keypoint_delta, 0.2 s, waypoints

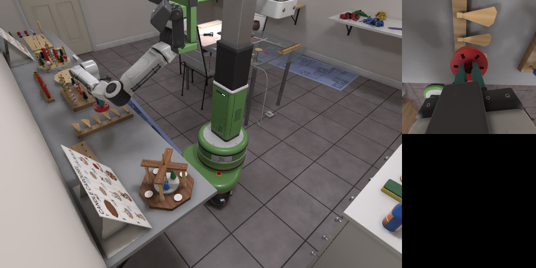R -598 807 1207, -1 100 1, -80 -1 60, 17. Base. Camera 1718, 0 66 75, 100 -1 0

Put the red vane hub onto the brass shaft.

R542484455489499509516499489 B500500500
